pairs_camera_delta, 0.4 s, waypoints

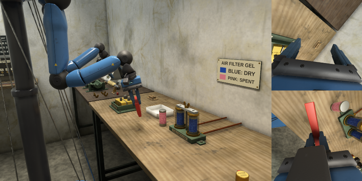R 5 57 1047, 25 93 26, 97 -24 -5, 19. L -150 -138 1612, 48 74 47, 51 -67 53, 94. Base. Camera 451, -5 -97 -23

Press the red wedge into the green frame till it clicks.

R: position x=-50 y=-39 z=+132 rotation rx=+3.5 ry=-10.9 rz=+0.3 grip=-19 | L: position x=+0 y=+0 z=+0 | base forward=+0 left=+0 turn_left=+0.0
